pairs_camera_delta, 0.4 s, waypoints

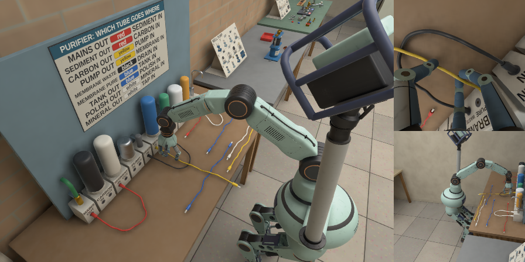R -150 117 1246, -7 71 70, -86 -40 31, 30, tips 0 -53 147, 6 4 146, -8 4 147. Base. Camera 1766, 0 -73 -68

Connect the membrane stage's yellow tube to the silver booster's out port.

position x=+81 y=+21 z=-83 rotation rx=-5.7 ry=+11.6 rz=-0.6 grip=-2 thumb thumb_x=+0 thumb_y=+0 thumb_z=+0 index index_x=-1 index_y=+0 index_z=+0 middle middle_x=+2 middle_y=-1 middle_z=-1
